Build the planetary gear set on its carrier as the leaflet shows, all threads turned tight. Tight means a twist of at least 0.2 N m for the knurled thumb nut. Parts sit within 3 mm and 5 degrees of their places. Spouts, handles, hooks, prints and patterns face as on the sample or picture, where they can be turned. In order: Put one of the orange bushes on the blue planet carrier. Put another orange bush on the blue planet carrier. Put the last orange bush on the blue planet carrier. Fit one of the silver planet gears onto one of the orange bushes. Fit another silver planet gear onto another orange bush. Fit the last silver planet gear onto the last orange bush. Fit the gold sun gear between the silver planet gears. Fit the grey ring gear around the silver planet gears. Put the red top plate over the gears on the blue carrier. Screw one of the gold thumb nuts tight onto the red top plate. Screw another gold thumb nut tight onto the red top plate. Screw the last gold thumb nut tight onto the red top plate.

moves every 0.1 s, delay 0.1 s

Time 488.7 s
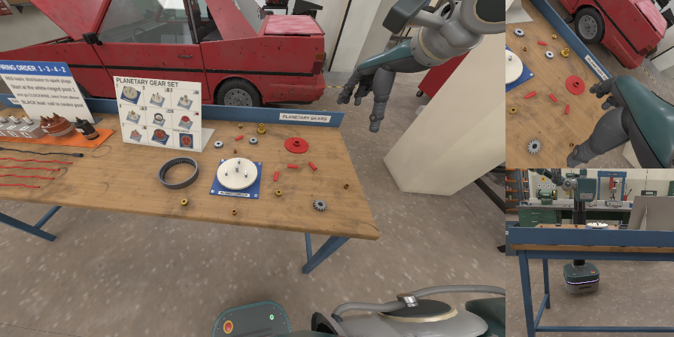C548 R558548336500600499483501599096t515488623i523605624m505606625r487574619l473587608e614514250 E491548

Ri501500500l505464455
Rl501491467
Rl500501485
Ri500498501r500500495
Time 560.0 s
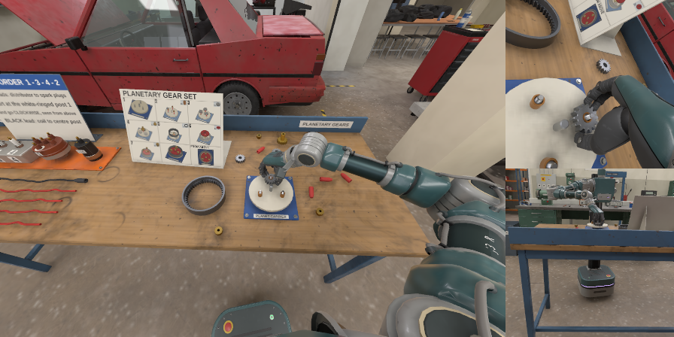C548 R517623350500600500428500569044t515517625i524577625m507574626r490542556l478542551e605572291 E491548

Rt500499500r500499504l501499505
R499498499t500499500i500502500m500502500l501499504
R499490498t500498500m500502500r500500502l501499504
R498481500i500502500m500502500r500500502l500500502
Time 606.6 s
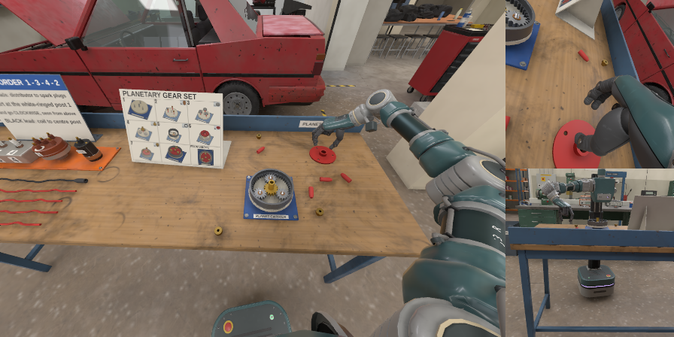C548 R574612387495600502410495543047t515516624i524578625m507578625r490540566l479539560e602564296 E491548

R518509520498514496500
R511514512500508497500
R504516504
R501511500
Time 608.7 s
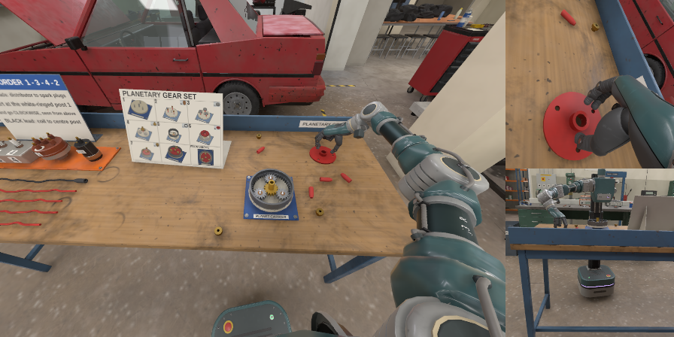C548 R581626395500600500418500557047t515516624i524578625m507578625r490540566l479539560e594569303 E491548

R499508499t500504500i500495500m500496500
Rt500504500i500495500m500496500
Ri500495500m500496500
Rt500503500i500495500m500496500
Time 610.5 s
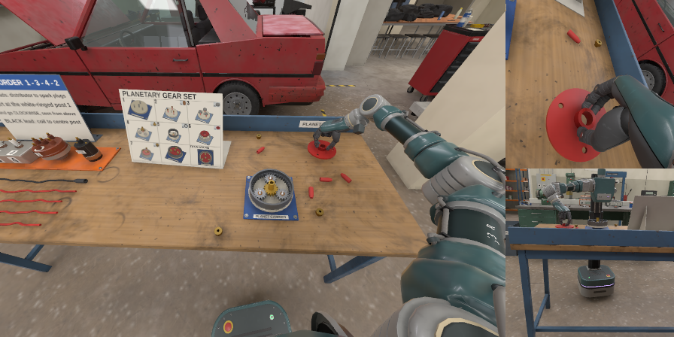C548 R572617387500600500416500554026t515526624i524567625m506567625r490541558l479540552e602565297 E491548

R456484464r499501499
R457486462500506501500e517489479
R458486461500512501500r500501499l500501499
R458487461499515500500
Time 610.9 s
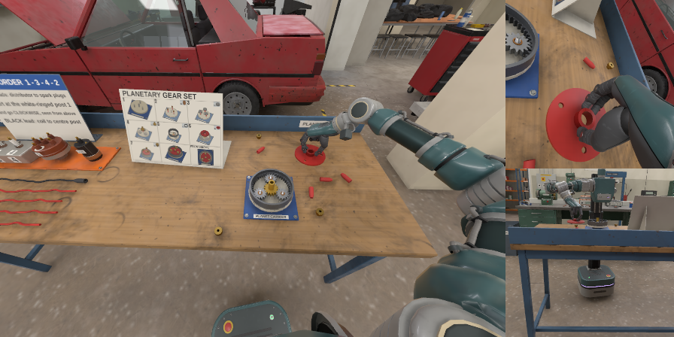C548 R554611372500600501418500557026t515526624i524567625m506567625r490542557l478541551e610561287 E491548

R457488461499515500500
R457488462499514501500
R457488462499513501500
R458488462499512500500
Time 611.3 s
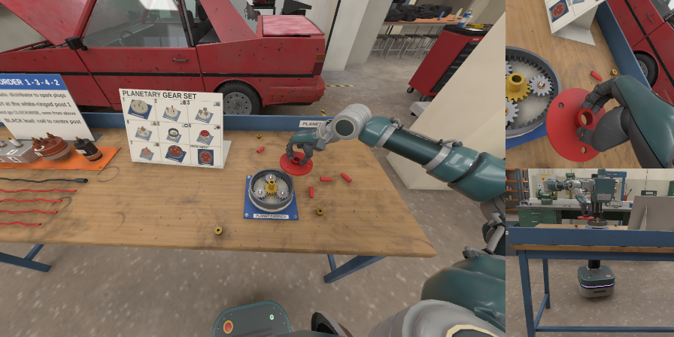C548 R537606356500600500431500572026t515526624i524567625m506567625r490542556l478542551e614558282 E491548

R457489463500511500500
R459492466500511501500
R463497470499510501500
R476506480
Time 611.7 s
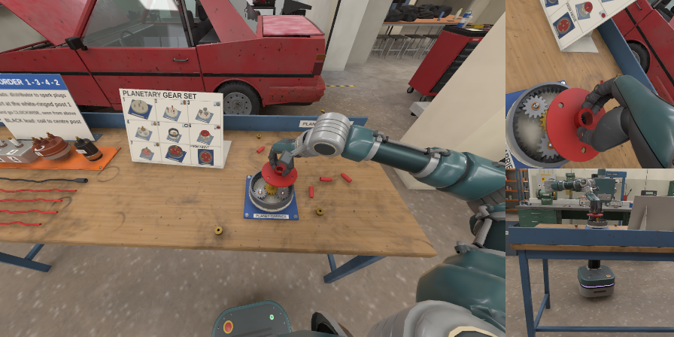C548 R520603341500600500444499583026t515526624i524567625m506567625r490542556l478542551e611559287 E491548

R489513490
R498510496
R499503498500500500500
hold
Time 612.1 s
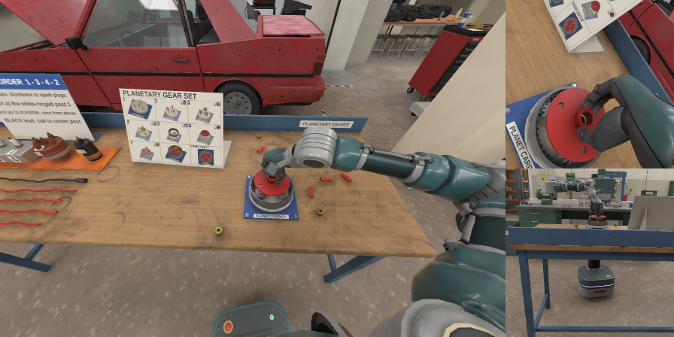C548 R516607338499600499446500584026t515526624i524567625m506567625r490542556l478542551e608561290 E491548

hold
hold
hold
R500499499
R500499500
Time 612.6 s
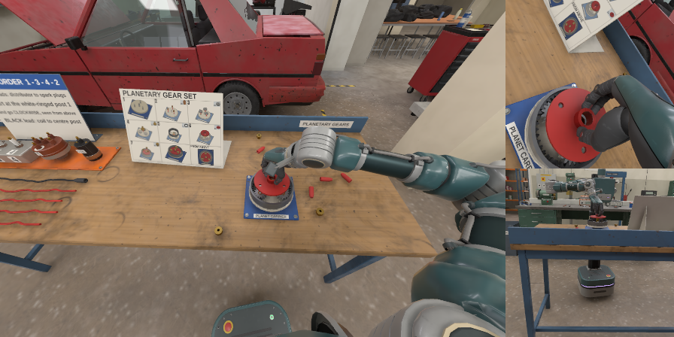C548 R516607338500600500446500584026t515526624i524567625m506567625r490542556l478542551e608561290 E491548

hold
hold
hold
R499501499501501500500
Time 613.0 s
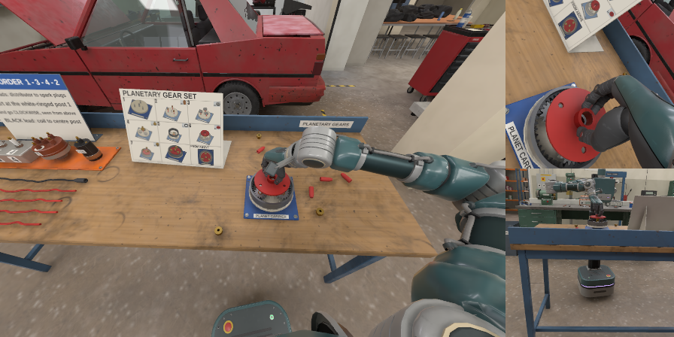C548 R516607338500600500446500584026t515526624i524567625m506567625r490542556l478542551e608561290 E491548

R500504499502501500500
R500505498t501523493i498487496m500491497r499501500
R500504499
R499502499
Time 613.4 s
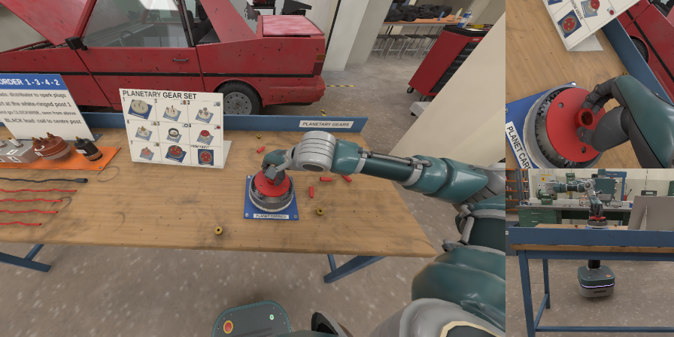C548 R516609338499600501447499585026t515526624i524567625m506567625r490543556l478542551e608562290 E491548

R499500499
hold
hold
R499503499
R499507499e501498499
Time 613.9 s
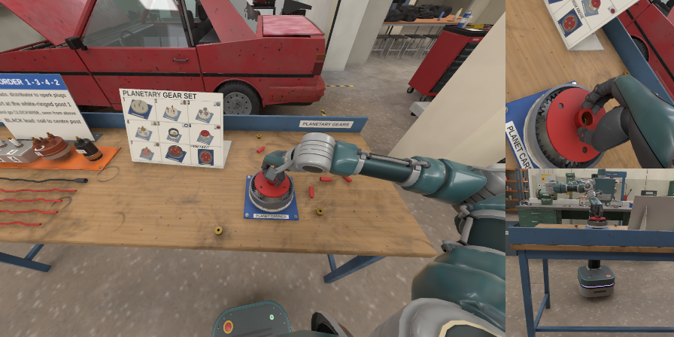C548 R516610338499600501447499585026t514526624i524567625m506567625r489543556l478542551e608562290 E491548

R499508499
R499506499
R500506499t504523493
R499504499
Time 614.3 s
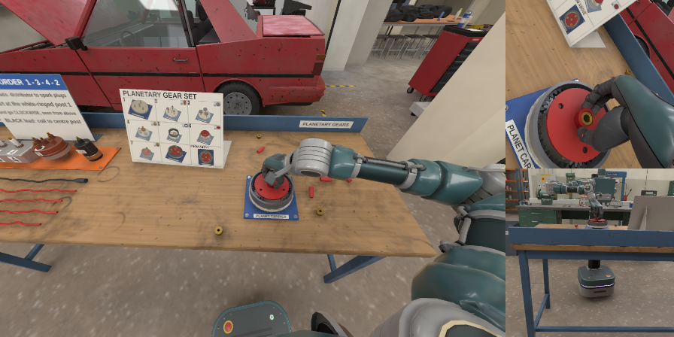C548 R516614338499600501447499585026t514526624i524567625m506567625r489543556l478542551e608562290 E491548

R499502499
hold
hold
hold
R499501499
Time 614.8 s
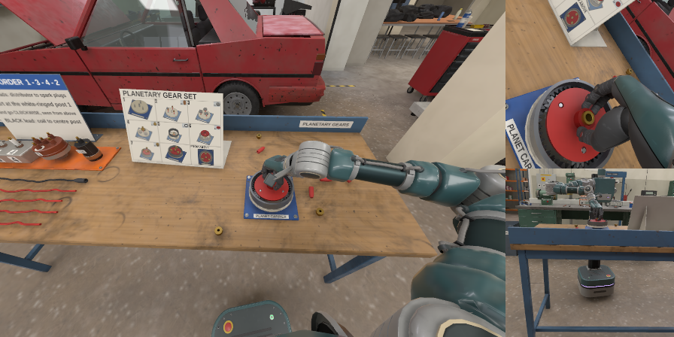C548 R516616338499600501447499585026t515526624i524567625m506567625r489543556l478542551e608563290 E491548

R499505499t501518495i498490497m500493498
Rt500506499i499496499m500498499
Rt500499500i500501500m500501500
R500501499t500499500i500501500m500501500
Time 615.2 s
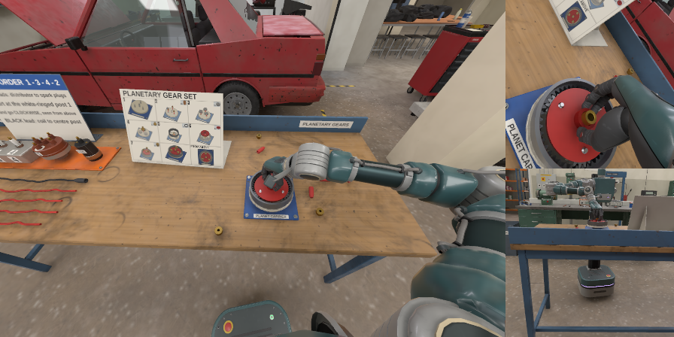C548 R516617338499600501447498585028t515525624i524568625m506568625r489543556l478542551e608564290 E491548

Rt500499500i500502500m500502500
Rt500498500i500502500m500502500
Rt500495500i500506500m500506500r500499501l500499501
Rr500500503
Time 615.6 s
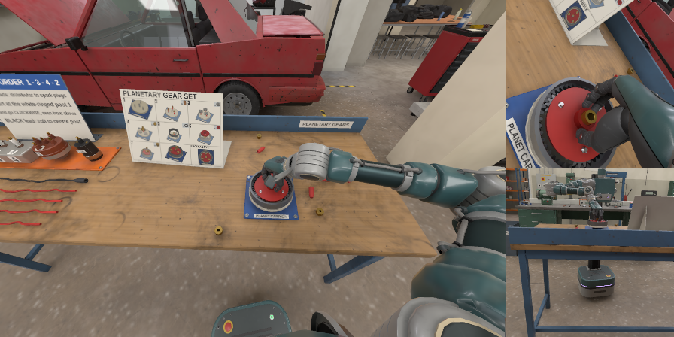C548 R516617338499600501447499585032t515523624i524570626m506570625r489543556l478542551e608564290 E491548

R499499498t500497500r500499504l501498505
Rt500499500r500498507l501499504
R499498499t500498500i500502500m500502500
R499490499r500499505l501499503
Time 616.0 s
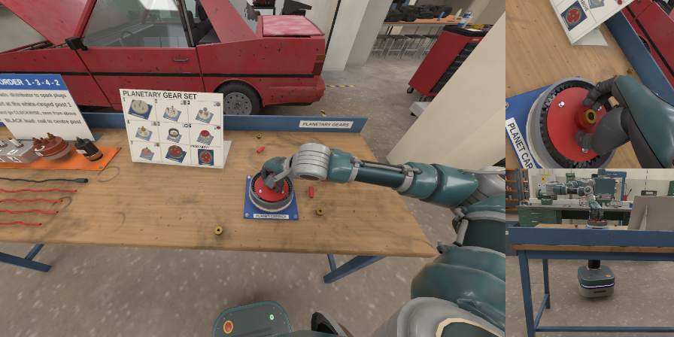C548 R516617338499600501447499585041t515519624i524575626m506575625r490541562l478540555e608564290 E491548

R497481498500499500500t500501500i499499500m501500500l501499504
R491476494500496500500t500507499i499496499m500497499r500500501
R482477488500493500500t500502500i500498500m500498500r500500501
R470485481500489500500t500505500i500497500m500498500r500500499
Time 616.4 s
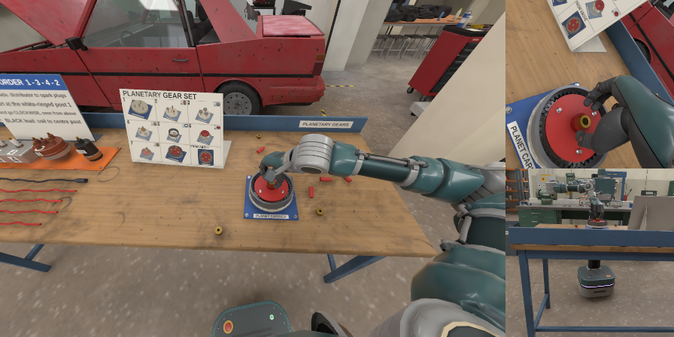C548 R515611337499600501445499583040t515520624i523575625m506575625r490540566l479539559e608562290 E491548

R460495475500484499500t500498500i500500501m500500501r501500500
R455502473499482499500t500498500r501500500
R455506472499482500500i500501500r500500501e475505525
R457507471500483500500r499500500e473505524
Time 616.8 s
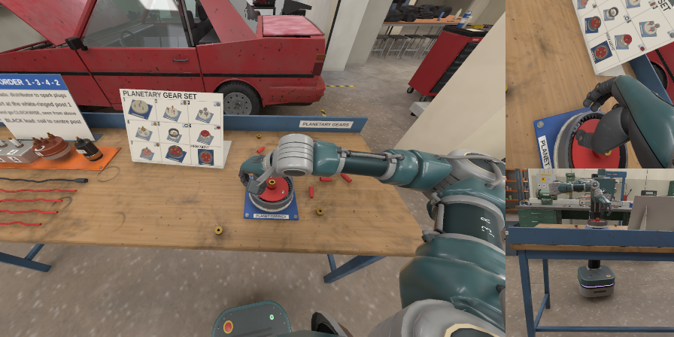C548 R498608327500600500427500568038t515520624i524574626m506574626r491540566l479539559e600563300 E491548

R459507469500483500500e471505523
R461508467500483500500e469507521
R463508467500483500500e470509519
R469511470500485500500
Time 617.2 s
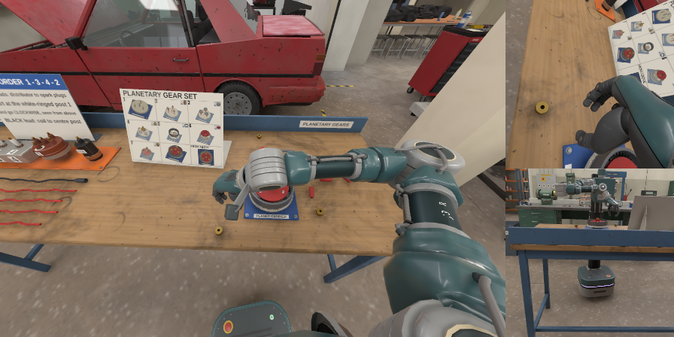C548 R481611314500600501412500547039t515520624i524574626m506574626r490540566l479539559e587565310 E491548

R476514477500488500500
R486516486499493500500
R494517494
R499511498
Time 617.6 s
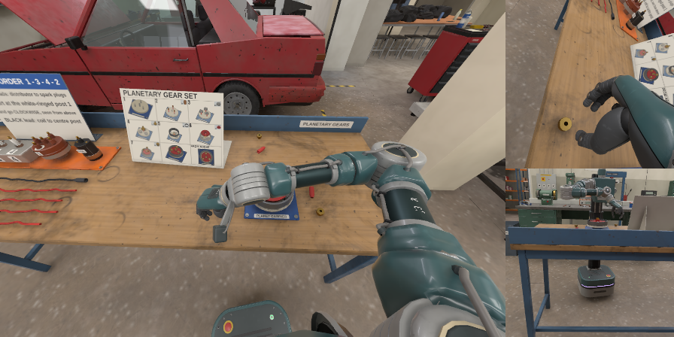C548 R473617305500600500406500533039t515520624i524574626m506574626r490540566l479539559e577570315 E491548

hold
hold
hold
R499508496
R500516494
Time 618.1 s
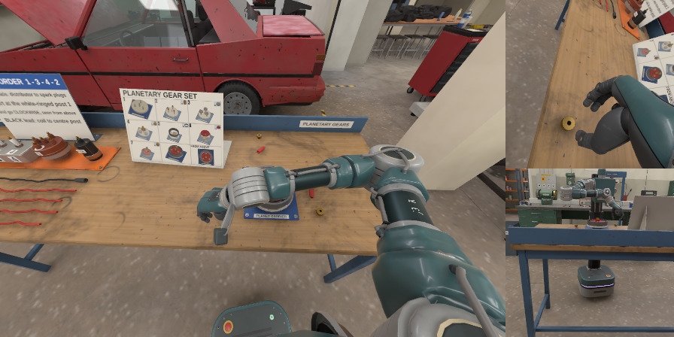C548 R473619305500600500406500534039t515520624i524574626m506574626r490540566l479539559e577571314 E491548

R500521493
R500521494501500500500t500502501i500496500m500497500
R499520496t500504501i500494500m500494500
R499516498t500505500i500494500
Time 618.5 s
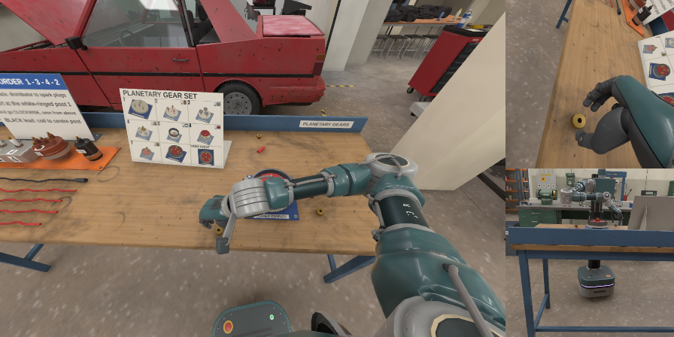C548 R473626303500600500406500534039t515520624i524574626m506574626r490540566l479539559e577577313 E491548

R499509499t500506500i500494500m500494500
R500503499t500506500i500494500m500494500
Rt500506500i500494500m500494500
Rt500506500m500494500
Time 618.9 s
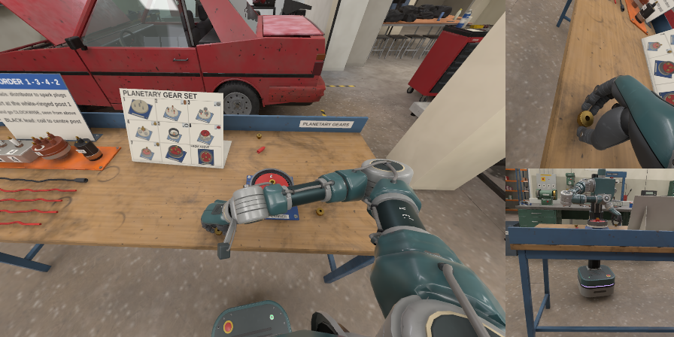C548 R473631303500600500406500534023t515527625i524565626m506565626r490540566l479539559e577580312 E491548

R499500499t500501499i500499499m500494499
Rt501508498i499496499m500497499
Rt501514496i499493498m500496497r500500497l500500498
Rt501515496l501500497
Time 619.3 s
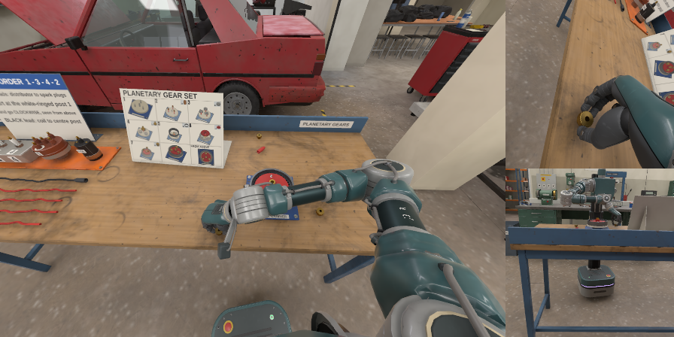C548 R473631303500600500406500534020t515527625i524563626m506561626r490540566l479539559e578580312 E491548

Ri499493498m500495497r500500497
Rr500500497l501501497
R499498499m500494498r500500497
R499490499
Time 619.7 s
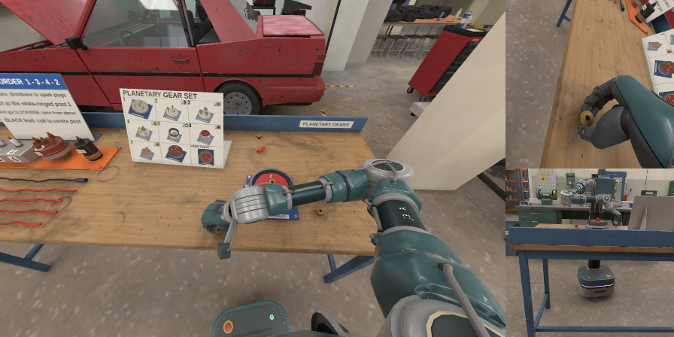C548 R473631303500600500406500534018t515529624i524563626m506562625r490540562l479539556e578580312 E491548

R499480499r500501497l500500498
R502472502500498500500e504478504
R505467508500495500500i499492498r500501497l500500498
R511470516500490500500t502515496m499493498l500501498
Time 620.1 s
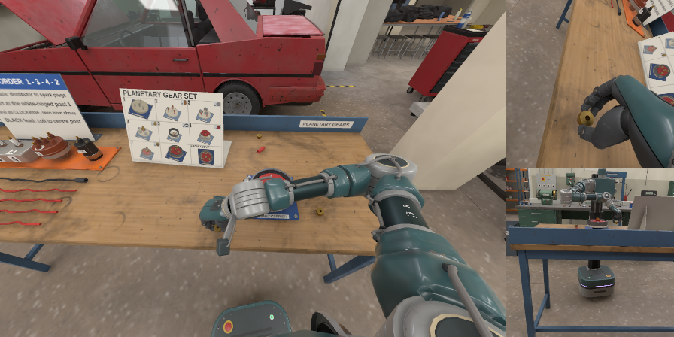C548 R473624303500600500405500533018t515529625i524563626m507562625r490540559l479540553e578575313 E491548

R516475523500485500500t502517495i498491497m499492497r500501498
R521478526500483500500t502518495i498490497l500501499
R525479524500482500500r500501499l500501499
R532480521500481500500r500502499
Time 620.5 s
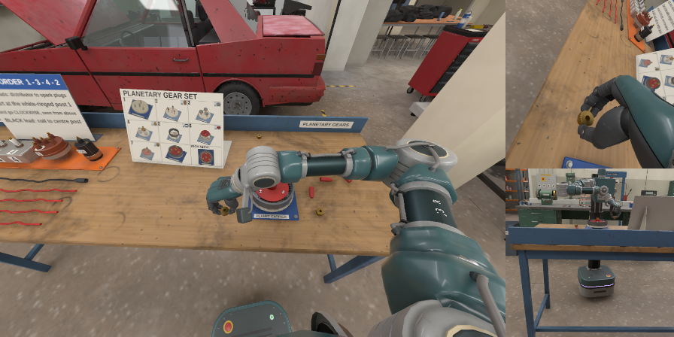C548 R479614311500600500401500517018t515529625i524562626m506562625r490541557l478541551e586564311 E491548

R538483519500481500500
R540488521500481500500
R538493525500482500500
R531499526500484500500
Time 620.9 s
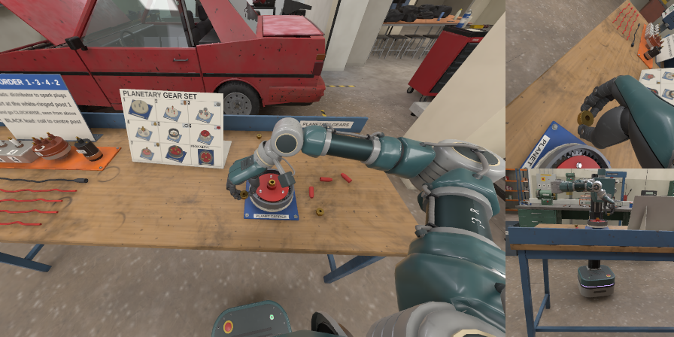C548 R493607321500600500400500490017t515529625i524562626m506562625r490543556l478542551e597560303 E491548

R523506523500486499500
R512513514500492499500
R504516506e501503499
R501511500
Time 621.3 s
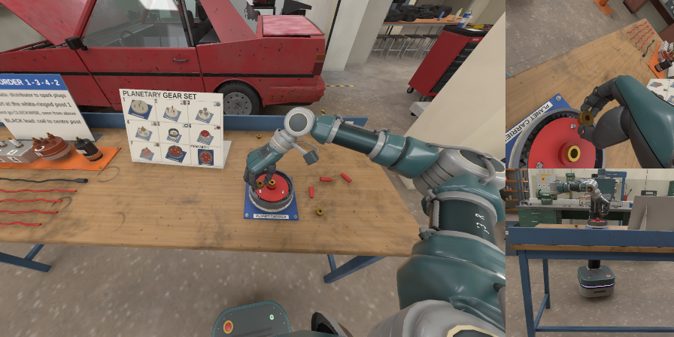C548 R506609332500600500405500469017t515529625i524562626m506562625r490543556l478542551e598562301 E491548

hold
hold
hold
R499504500499500499500
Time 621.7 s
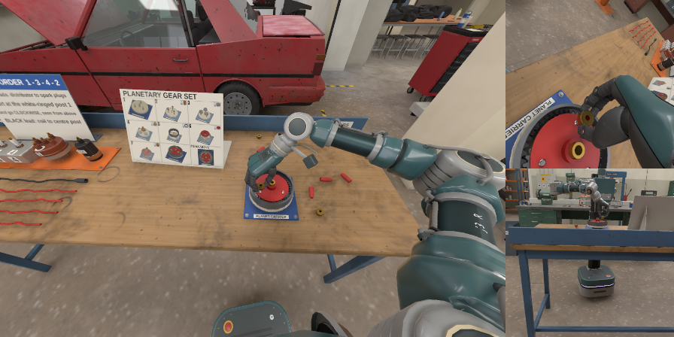C548 R506612333500600500405500469017t515529625i524562626m506562625r490543556l478542551e598563301 E491548

R499508500498500499500
R499508500
R499506499500502500500
R500503498501513500500
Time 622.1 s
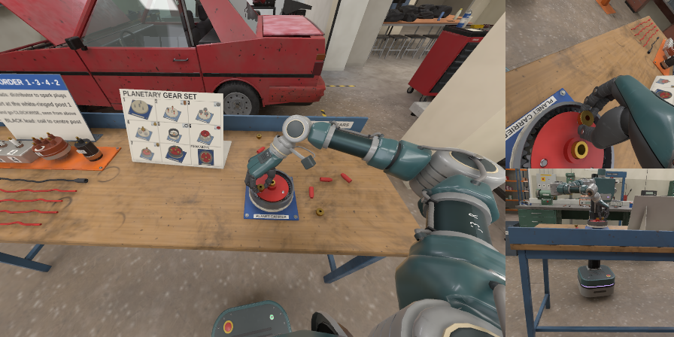C548 R506615333501600498405500469017t515530625i524562626m506562625r490543556l478542551e597564302 E491548

R500500498502527500500
R500501499502536500500
R500501499501540500500
R500501499501542500500
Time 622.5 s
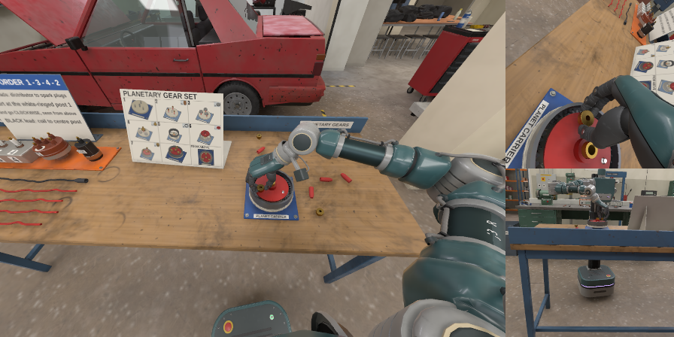C548 R506615333500600500400500509017t514530625i524562626m506562625r490543556l478542551e602563297 E491548

R499501499500541500500e506505492
R500501499500541500500e500517496
R500502499500544500500e493529501
R500502499500549499500
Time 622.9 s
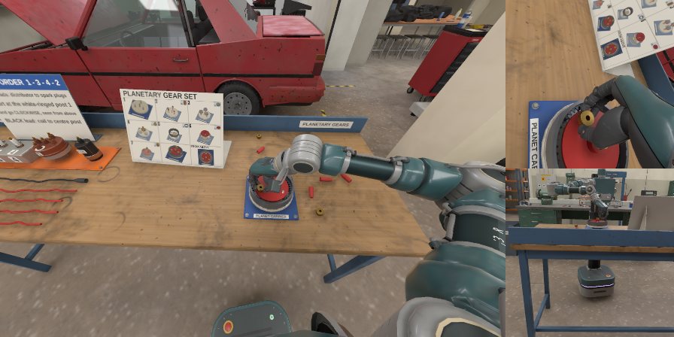C548 R506615333500600500423500564017t514530625i524562626m506562625r490543556l478542551e605565294 E491548

R500501499500549499500e477525518
R499501499501543499500
R500501499501532500500t504517495r499500500
R500501499500516499500
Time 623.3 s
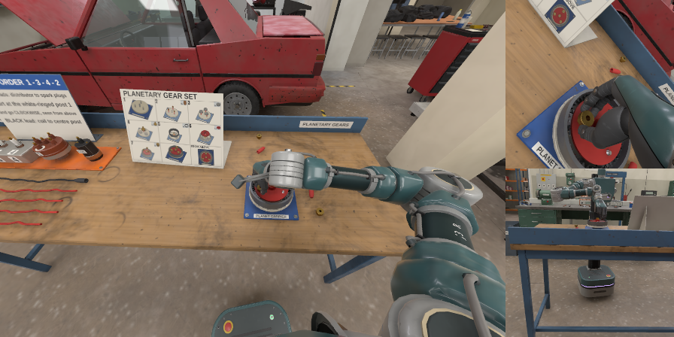C548 R506615333499600501477499597017t514529625i524562626m506562625r490543556l478542551e596575300 E491548

hold
hold
R499500502t502514496i498492497m500495498
R498499506t501505499i499497499m500498499
